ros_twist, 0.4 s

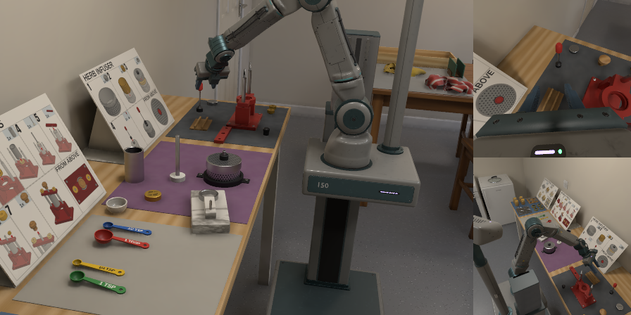R -133 -514 147, -58 -36 -73, -53 85 0, 50. Base. Camera 1668 -103 651, -91 -14 -39, -17 98 4

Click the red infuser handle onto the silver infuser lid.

twist: {linear: {x: -0.208, y: -0.074, z: 0.011}, angular: {x: 0.00, y: 0.00, z: -0.23}}
gripper: {position: 0.050}
cmd_vel: {linear: {x: 0.000, y: 0.000}, angular: {z: 0.000}}
